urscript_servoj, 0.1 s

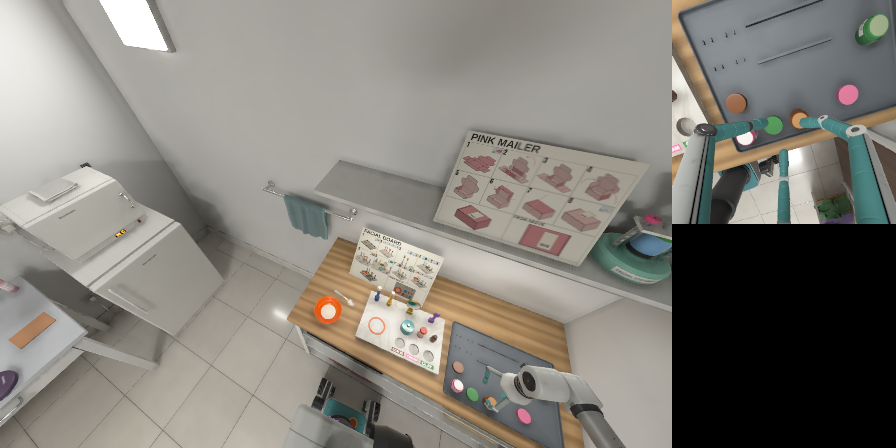R joints 85 94 -104 107 -98 71 -23, 348 -490 111, 2 -3 -100, -80 -61 0, 55, tips 0 -34 199, 29 17 200, -29 17 200. Torso joints 441. Base. Camera 51 17 1165, 62 25 -74, 36 -93 -1
servoj([1.4921, 1.6476, -1.8207, 1.8689, -1.7053, 1.2353, -0.4032])
rq_move(175)
set_thumb([0.000, -0.034, 0.199])
set_index([0.029, 0.017, 0.200])
set_middle([-0.029, 0.017, 0.200])
set_torso([0.441])
set_base([0.000, 0.000, 0.0000])

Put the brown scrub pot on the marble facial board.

servoj([1.4741, 1.6527, -1.9125, 1.7606, -1.6655, 1.1342, -0.3294])
set_index([0.029, 0.017, 0.199])
set_base([0.000, 0.000, 0.0001])
